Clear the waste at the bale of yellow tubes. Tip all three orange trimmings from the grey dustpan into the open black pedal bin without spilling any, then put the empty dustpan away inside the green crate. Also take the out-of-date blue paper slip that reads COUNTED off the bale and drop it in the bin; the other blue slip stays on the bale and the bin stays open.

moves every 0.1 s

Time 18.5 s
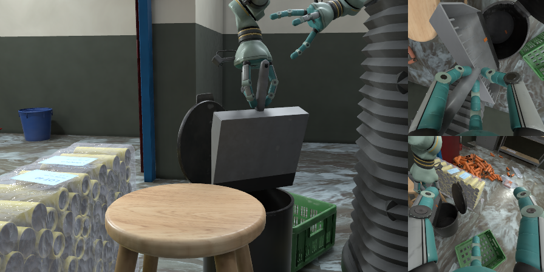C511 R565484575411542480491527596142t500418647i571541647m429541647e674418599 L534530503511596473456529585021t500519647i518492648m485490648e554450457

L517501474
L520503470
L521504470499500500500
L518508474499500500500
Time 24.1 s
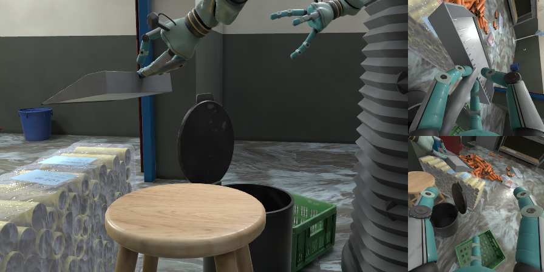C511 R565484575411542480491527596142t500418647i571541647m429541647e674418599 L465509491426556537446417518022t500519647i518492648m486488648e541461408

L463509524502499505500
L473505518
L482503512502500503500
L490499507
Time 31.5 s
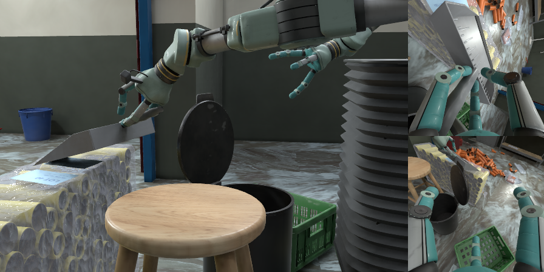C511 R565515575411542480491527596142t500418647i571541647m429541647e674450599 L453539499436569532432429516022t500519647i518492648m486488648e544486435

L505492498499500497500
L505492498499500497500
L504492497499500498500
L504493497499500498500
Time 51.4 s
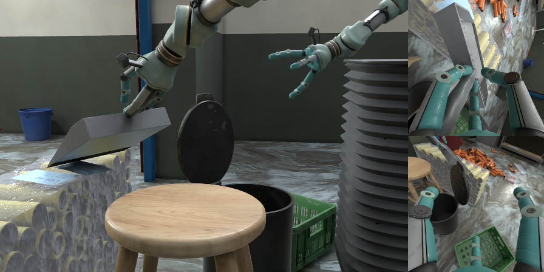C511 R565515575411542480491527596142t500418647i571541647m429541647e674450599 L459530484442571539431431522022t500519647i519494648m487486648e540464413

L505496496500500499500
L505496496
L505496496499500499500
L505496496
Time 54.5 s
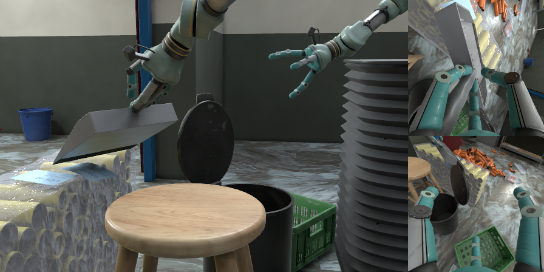C511 R565515575411542480491527596142t500418647i571541647m429541647e674450599 L463526481442572539430432522023t500519647i519494648m487486648e540459408

L500494500
hold
hold
L501498499
hold
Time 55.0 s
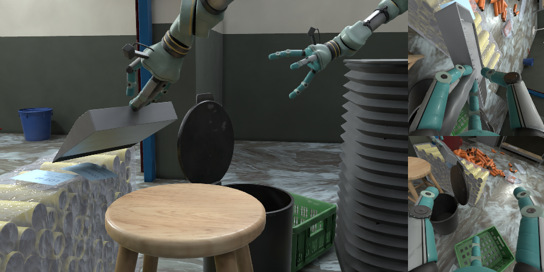C511 R565515575411542480491527596142t500418647i571541647m429541647e674450599 L463525482442572539430432522023t500519647i519494648m487486648e540459408

hold
L501494497501500501500
L503490495501499502500
L506485489501496502500
L512483483502493502500e503486481
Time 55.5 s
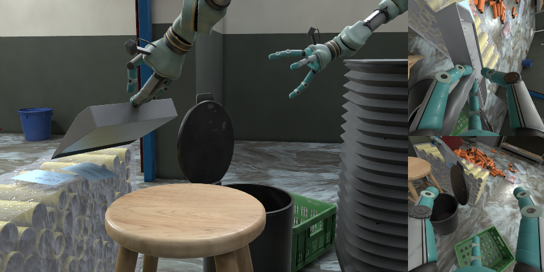C511 R565515575411542480491527596142t500418647i571541647m429541647e674450599 L464523479440571538431431520023t500519647i519494648m487486648e541457406

L520483474502489502500e504485472
L529486468502485503500
L538492461502481504500
L544498457502479504500
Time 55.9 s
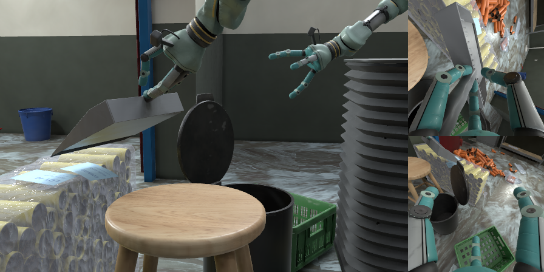C511 R565515575411542480491527596142t500418647i571541647m429541647e674450599 L474519468432568527431428506023t500519647i519494648m487486648e543451395

L547504455502477504500
L547508455502476505500
L548513456501474505500
L547516456501473506500e498510499
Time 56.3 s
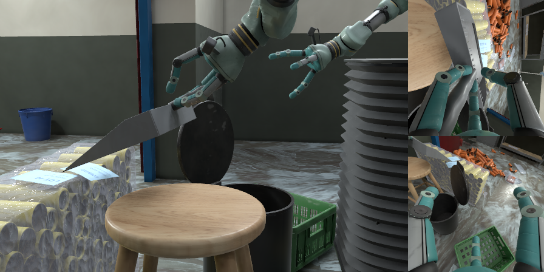C511 R565515575411542480491527596142t500418647i571541647m429541647e674450599 L490522452423564507436425484023t500519647i519494648m487486648e545449387

L547519457500473506500e495517504
L546521457500473507500e493521510
L545522458499474508500e492526516
L543523460499474508500e491529518
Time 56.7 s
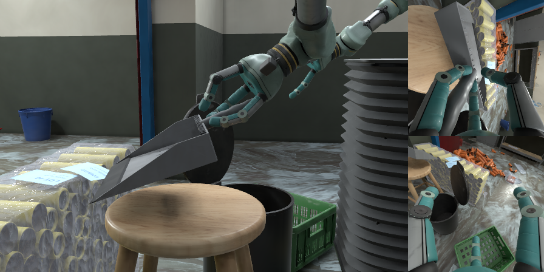C511 R565515575411542480491527596142t500418647i571541647m429541647e674450599 L506529436420557482451420465023t500519647i519494648m487486648e543455388

L540524464498476508500e491528524
L536525467497478507500
L529525473497482507500
L523525479497486506500
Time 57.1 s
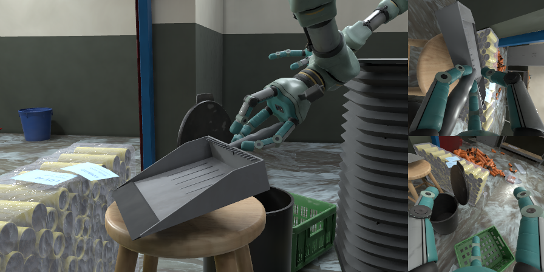C511 R565515575411542480491527596142t500418647i571541647m429541647e674450599 L518538425422550462467416456023t500519647i519494648m487485648e540463398

L515523486498491504500
L510523492498494502500
L506521497
L506520500
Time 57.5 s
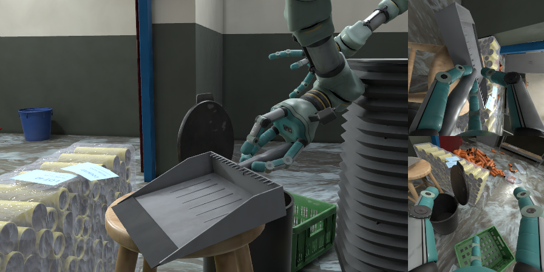C511 R565515575411542480491527596142t500418647i571541647m429541647e674450599 L521546422424548456472415456022t500519647i519494648m487486648e539467406

L506519501e499522506
L506518501e500521505
L505516501
L504513501
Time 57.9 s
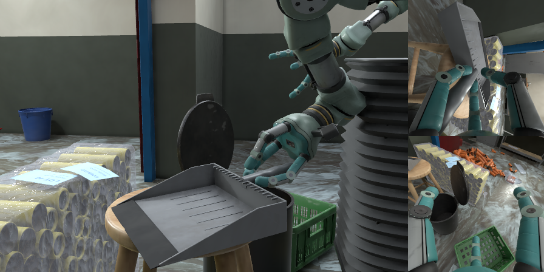C511 R565515575411542480491527596142t500418647i571541647m429541647e673449599 L523553423424547456473415456022t500519647i519494648m487487648e539474409

L504510501
L503507500
L502503500
hold
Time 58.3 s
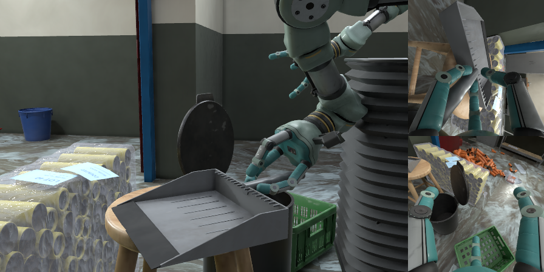C511 R565515575411542480491527596142t500418647i571541647m429541647e673449599 L524556423424547456473415456022t500519647i519494648m487487648e539477410

hold
Lt500512500i510494500m490494500
Lt500515500i509495499m492495499
Lt500516500i507496499
Lt500513500i509494499m490496499
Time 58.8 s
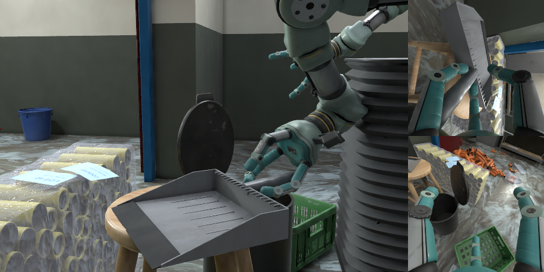C511 R565515575411542480491527596142t500418647i571541647m429541647e673449599 L524555423424547456472415456044t500535647i526489647m480482647e539477410

Li510492500m488496500
Li510491500m487497500
Li506493500m490498500
hold
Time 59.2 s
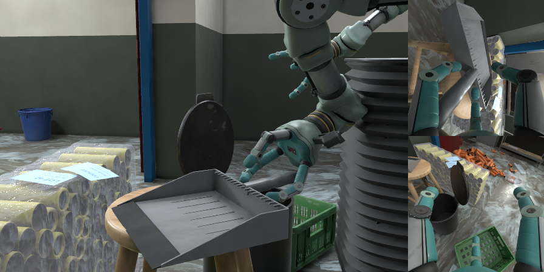C511 R565515575411542480491527596142t500418647i571541647m429541647e673449599 L524555423424547455472415456065t500541647i536480647m467479647e539477410

Lm497500500
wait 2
L501496500t500504500i503498500m496498500
L502492500
L502484500
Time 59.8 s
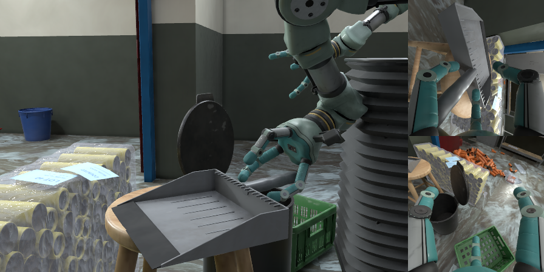C511 R565515575411542480491527596142t500418647i571541647m429541647e673449599 L524554423424547456472415456072t500544647i538478647m462478647e539476411

L503478501
L502473502498502500500
L500470505496504500500
L494469508492508499500e502478501
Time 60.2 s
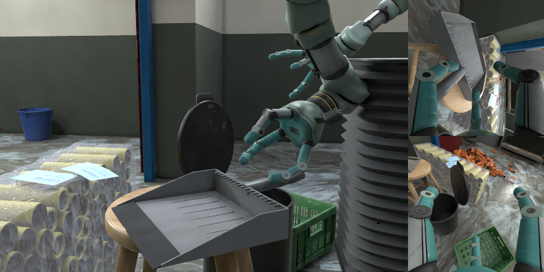C511 R565515575411542480491527596142t500418647i571541647m429541647e673449599 L524545424423546457471413459073t500545647i539478647m461477647e539468412

L488471512488512499500e501484496
L480474517483518498500e501492491
L474476521479523498500e500498485
L469481525476526498500e499508478
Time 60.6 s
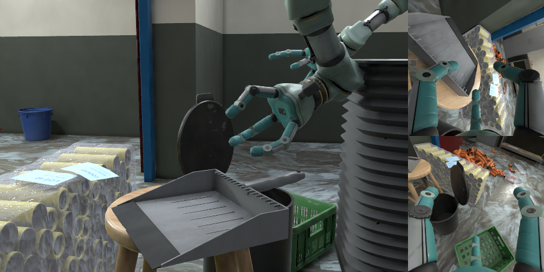C511 R565515575411542480491527596142t500418647i571541647m429541647e674450599 L516536431415540466462408486073t500545647i539478647m461477647e540463410

L467486528475527498500e499516475
L465493532475527498500e499518479
L463499536475527498500e500518487
L462505539474528498500e499518490
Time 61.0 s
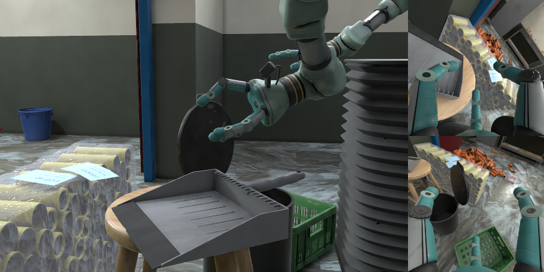C511 R565515575411542480491527596142t500418647i571541647m429541647e674450599 L503534444408535483461412527073t500545647i539478647m461477647e539468403

L461508540474528498500e499518492
L460509539475528498500e499513495
Re498503500 L460513538477527498500e500514498
Re499501500 L460515536479525498500e500515500
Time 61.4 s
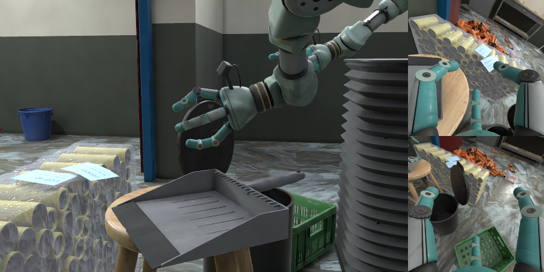C511 R565515575411542480491527596142t500418647i571541647m429541647e673450599 L489538458406535502474427563073t500545647i539478647m461477647e539473401

L461517533482522498500e501521500
L461521528484518498500e501523505
L462524524486516498500e501523510
L462526523488514498500e501520518
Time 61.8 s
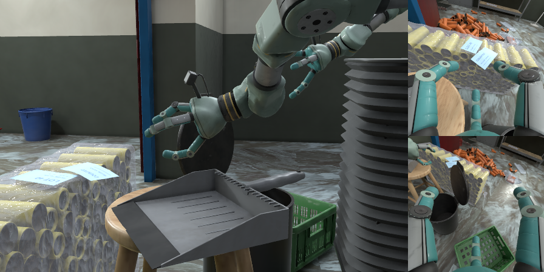C511 R565515575411542480491527596142t500418647i571541647m429541647e673449599 L475546468409539514488442580073t500545647i539478647m461477647e539481403

L462526522489514498500e502522520
L464526520490513499500e503520524
L467526518492512500500e504527525
L472525516494510501500e506530524
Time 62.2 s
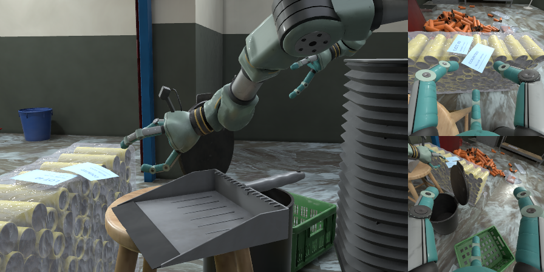C511 R565515575411542480491527596142t500418647i571541647m429541647e673449599 L462555476412542523500452588073t500545647i539478647m461477647e540488411

L476524513497508502500
L481522509499506503500
L486519506500505503500
L491514503501503502500
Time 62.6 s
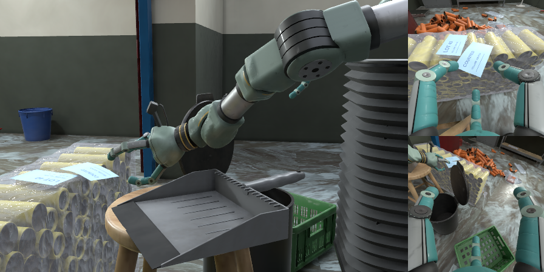C511 R565515575411542480491527596142t500418647i571541647m429541647e673449599 L455563479413540528508455589073t500545647i539478647m461477647e543498418

L495508502501502502500
L498504501
hold
hold
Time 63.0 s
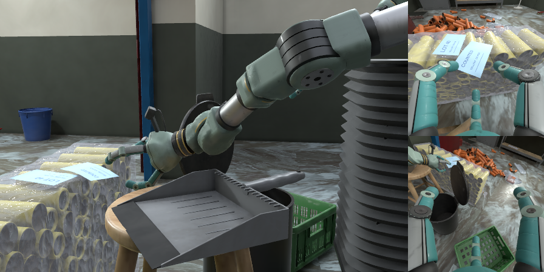C511 R565515575411542480491527596142t500418647i571541647m429541647e673449599 L453565480412538529509454588073t500545647i539478647m461477647e544502420

hold
L500498500t500504500i504498500m496498500
L499498501501500501500t500512500i511494500m489494500
L498497501501501502500t500520500i518490500m482490500
L498496501501501503500t500521500i520488500m480488500
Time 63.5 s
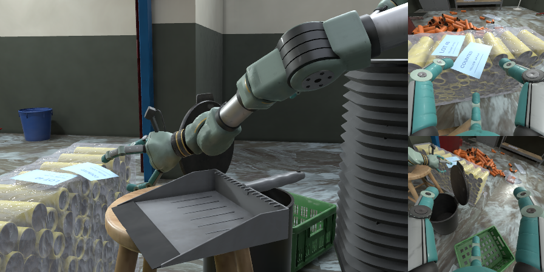C511 R565515575411542480491527596142t500418647i571541647m429541647e673449599 L453564480412537530511453588102t500560647i551471647m449470647e545502420

L497495500501501503500t500516499
L497494500i508495499
L498495500501500502500
L498494501501500503500t500502500
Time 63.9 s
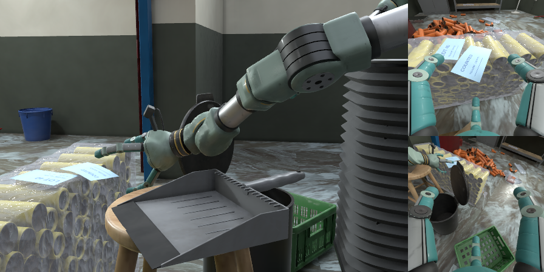C511 R565515575411542480491527596142t500418647i571541647m429541647e673449599 L452563481411534531512453587127t500571646i562464647m438464647e545503421

L498495501501501503500
L498494501501501503500
L498494500
L498495500501500502500t500499500
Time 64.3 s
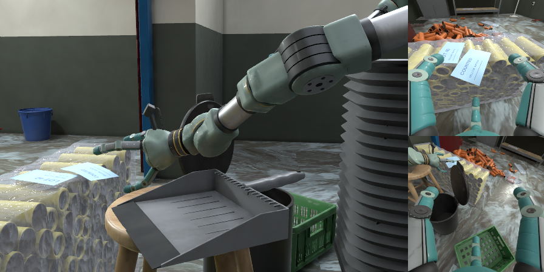C511 R565515575411542480491527596142t500418647i571541647m429541647e673449599 L451562481410531532514453587128t500573646i562464647m438464647e545504421

L498495500501501502500
L498495501501501503500
L498495501
L499495501501500502500
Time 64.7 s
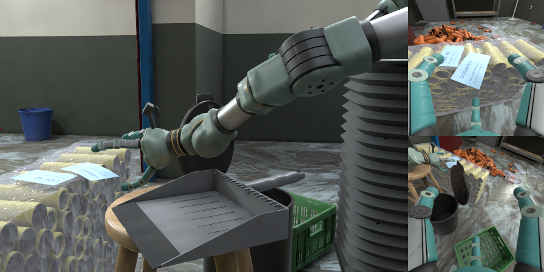C511 R565515575411542480491527596142t500418647i571541647m429541647e673449599 L449560482410528533517452586128t500572646i562464647m438464647e546505422

L499495500501501502500
L499495500501501503500
L498495499501501503500
L498496501
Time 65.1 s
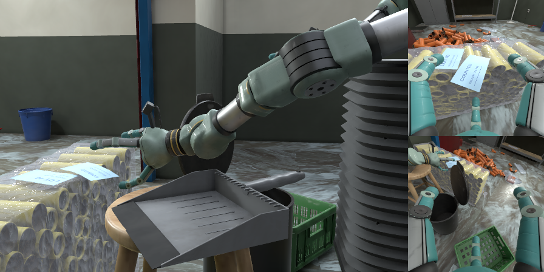C511 R565515575411542480491527596142t500418647i571541647m429541647e673449599 L449559482409525534519452586128t500572646i562464647m438464647e546506422

L497496501501501503500
L495496502502501503500
L494497502502501503500
L494497502501501502500
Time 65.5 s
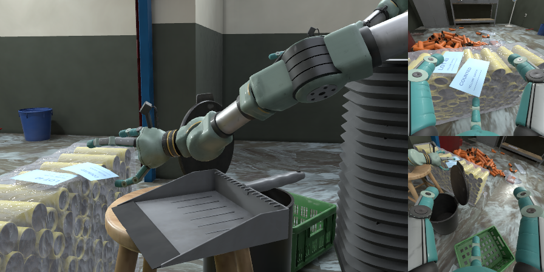C511 R565515575411542480491527596142t500418647i571541647m429541647e673449599 L446559483409522536521451584128t500572646i562464647m438464647e548508425

L496497502501501502500
L496497500501501503500
L498498501
L498498500
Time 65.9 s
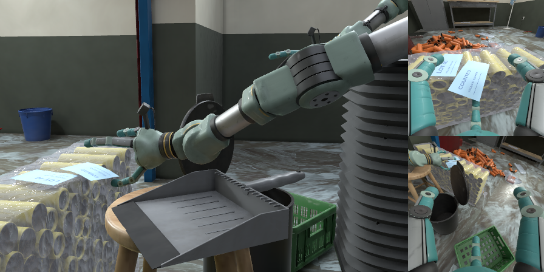C511 R565515575411542480491527596142t500418647i571541647m429541647e673449599 L445558484409519537524451584128t500572646i562464647m438464647e550511430

hold
L500497499500500501500
hold
hold
